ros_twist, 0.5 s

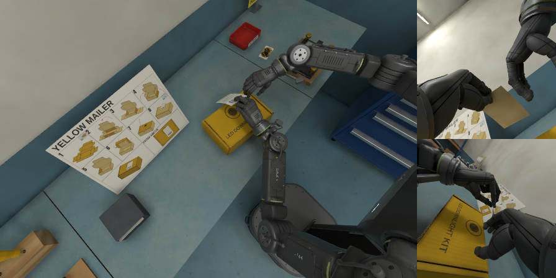R 598 -58 144, 9 29 -95, 29 90 31, 40, tips 13 13 104, 18 65 105, 3 66 105, -11 66 102, -23 68 92. L 599 30 186, 93 0 -37, -37 -1 -93, 0, tips 13 -37 103, 20 -42 105, 5 -44 105, -9 -36 47, -18 -35 43. Base. Camera 348 357 800, 31 -22 -93, -64 -77 -3

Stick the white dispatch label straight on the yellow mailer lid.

right_twist: {linear: {x: 0.000, y: 0.000, z: 0.000}, angular: {x: 0.00, y: 0.00, z: 0.00}}
right_gripper: {position: 0.040}
right_thumb: {thumb_x: 0.000, thumb_y: 0.000, thumb_z: 0.000}
right_index: {index_x: 0.000, index_y: 0.000, index_z: 0.000}
right_middle: {middle_x: 0.000, middle_y: 0.000, middle_z: 0.000}
right_ring: {ring_x: 0.000, ring_y: 0.000, ring_z: 0.000}
right_little: {little_x: 0.000, little_y: 0.000, little_z: 0.000}
left_twist: {linear: {x: -0.049, y: 0.000, z: -0.066}, angular: {x: -0.08, y: 0.01, z: 0.05}}
left_gripper: {position: 0.000}
left_thumb: {thumb_x: 0.000, thumb_y: 0.000, thumb_z: 0.000}
left_index: {index_x: 0.000, index_y: 0.000, index_z: 0.000}
left_middle: {middle_x: 0.000, middle_y: 0.000, middle_z: 0.000}
left_ring: {ring_x: 0.000, ring_y: 0.000, ring_z: 0.000}
left_little: {little_x: 0.000, little_y: 0.000, little_z: 0.000}
cmd_vel: {linear: {x: 0.000, y: 0.000}, angular: {z: 0.000}}
